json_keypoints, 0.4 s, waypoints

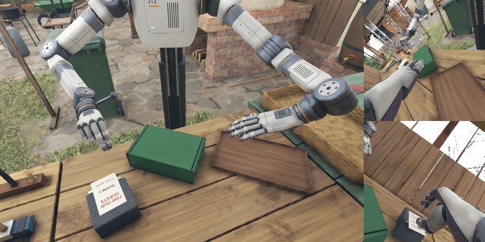R 640 -151 159, 62 41 -67, 59 33 74, 34, tips 15 22 124, 24 71 125, 6 71 125, -10 40 66, -22 39 59. L 602 334 157, -2 -11 -99, 15 98 -11, 29, tips 56 -104 74, 27 -143 97, 4 -153 102, -18 -145 97, -40 -123 86. Base. Camera 1032 104 605, -75 -4 -66, -3 100 -2
{"right": {"points": [565.6, -199.8, 239.5, 624.2, -160.0, 138.9, 655.7, -142.2, 178.7], "thumb": [15.2, 22.3, 124.0], "index": [23.6, 70.9, 125.5], "middle": [6.4, 71.3, 125.4], "ring": [-9.8, 40.1, 66.4], "little": [-21.5, 39.3, 59.1]}, "left": {"points": [604.5, 346.3, 275.9, 605.7, 357.9, 153.9, 598.5, 309.3, 159.2], "thumb": [55.8, -103.8, 74.4], "index": [27.2, -142.9, 96.8], "middle": [4.3, -153.4, 101.9], "ring": [-17.9, -144.9, 97.4], "little": [-40.0, -122.6, 85.7]}, "base": [0.0, 0.0, 0.000]}

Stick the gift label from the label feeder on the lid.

{"right": {"points": [573.3, -204.2, 232.5, 638.0, -160.3, 137.6, 665.9, -142.7, 179.9], "thumb": [15.4, 22.2, 123.9], "index": [23.6, 70.2, 125.5], "middle": [6.4, 71.2, 125.1], "ring": [-9.7, 40.2, 66.2], "little": [-21.1, 39.2, 58.3]}, "left": {"points": [604.6, 346.3, 275.8, 605.8, 357.6, 153.9, 598.6, 309.7, 159.2], "thumb": [55.3, -103.8, 75.0], "index": [27.2, -142.0, 96.9], "middle": [4.5, -152.9, 102.4], "ring": [-17.9, -145.1, 97.3], "little": [-40.2, -122.4, 85.9]}, "base": [0.0, -0.1, 0.000]}
